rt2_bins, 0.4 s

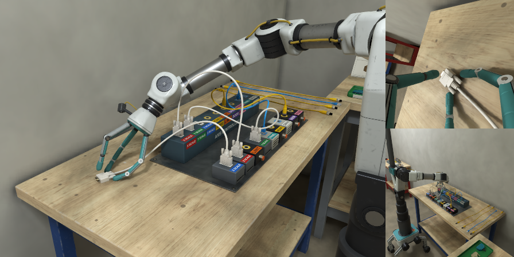R 659 133 21, 21 68 -70, -21 -67 -71, 46, tips 0 -30 199, 25 14 199, -26 14 199. Base. Camera -17 684 532, 52 -75 -41, -82 -57 0

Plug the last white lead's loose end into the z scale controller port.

0 128 128 128 128 128 128 226 128 128 128 114 118 126 140 120 127 128 128 128
